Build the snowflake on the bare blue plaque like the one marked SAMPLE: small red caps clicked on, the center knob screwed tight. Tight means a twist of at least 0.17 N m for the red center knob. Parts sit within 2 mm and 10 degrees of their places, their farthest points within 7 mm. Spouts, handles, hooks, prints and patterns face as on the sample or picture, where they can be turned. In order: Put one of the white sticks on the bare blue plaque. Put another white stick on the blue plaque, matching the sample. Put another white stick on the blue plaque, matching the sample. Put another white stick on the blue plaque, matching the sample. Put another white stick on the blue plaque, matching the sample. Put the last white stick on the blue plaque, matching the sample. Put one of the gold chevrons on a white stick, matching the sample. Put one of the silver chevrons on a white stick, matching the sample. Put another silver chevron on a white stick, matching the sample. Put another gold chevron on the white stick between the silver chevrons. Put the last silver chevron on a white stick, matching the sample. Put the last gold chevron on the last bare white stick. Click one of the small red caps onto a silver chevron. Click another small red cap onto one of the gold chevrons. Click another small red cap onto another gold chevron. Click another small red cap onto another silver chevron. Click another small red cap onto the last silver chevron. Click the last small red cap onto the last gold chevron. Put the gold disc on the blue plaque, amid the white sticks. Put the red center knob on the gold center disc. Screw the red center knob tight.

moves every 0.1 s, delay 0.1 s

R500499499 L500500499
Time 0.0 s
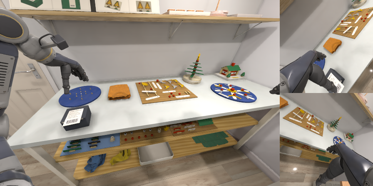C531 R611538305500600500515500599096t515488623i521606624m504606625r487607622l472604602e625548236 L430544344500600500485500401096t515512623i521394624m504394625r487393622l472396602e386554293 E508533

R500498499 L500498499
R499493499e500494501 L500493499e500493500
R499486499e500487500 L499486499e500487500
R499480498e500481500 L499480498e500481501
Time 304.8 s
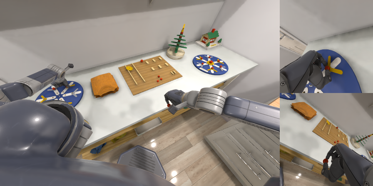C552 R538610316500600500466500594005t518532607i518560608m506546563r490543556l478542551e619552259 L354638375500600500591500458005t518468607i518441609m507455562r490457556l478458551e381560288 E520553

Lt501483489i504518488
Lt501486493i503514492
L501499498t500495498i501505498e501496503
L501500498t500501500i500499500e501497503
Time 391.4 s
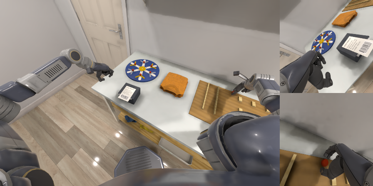C552 R677638360500600500580500561034t515521624i524571625m506571626r490540566l479539560e617570277 L442612370500600500426500433018t517476606i517430608m506456574r490460566l479461560e386561285 E488553

R499499499t500505500i500495500m500494500
Rt500505500i500495500m500494500
Rt500505500i500495500m500494500
Rt499500500i500495500m500499500
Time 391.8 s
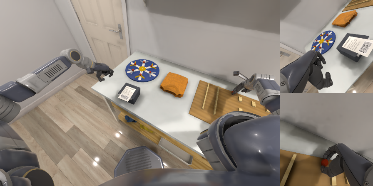C552 R677638360500600500580500561023t515526625i524565625m506564626r490540566l479539560e617570277 L442612370500600500426500433018t517476606i517430608m506456574r490460566l479461560e386561285 E488553

Ri500495500
Ri500495500m500500499
hold
Rt501508498i499499499m500496498r500500499l500500499
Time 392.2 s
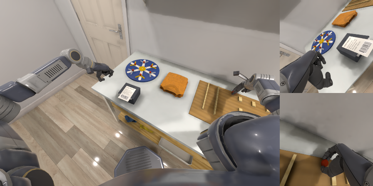C552 R677638360500600500580500561022t514525625i524560626m506563626r490540566l479539560e617570277 L442612370500600500426500433018t517476606i517430608m506456574r490460566l479461560e386561285 E488553

Rt502513497i499498498m500494498r500500497l500500497
Rt502514497i499496498l501500497
Rt501510498r500500497
Rt500509498r500500497l501501497
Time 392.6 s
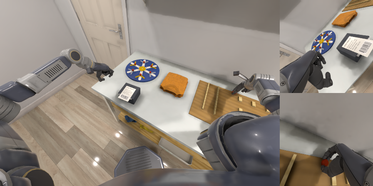C552 R677638360500600500580500561019t515528624i524561625m507563625r490540564l479539557e617570277 L442612370500600500426500433018t517476606i517430608m506456574r490460566l479461560e386561285 E488553

Rr500500497
Ri499496499r500500497l500500498
Rr500500497l500500498
hold
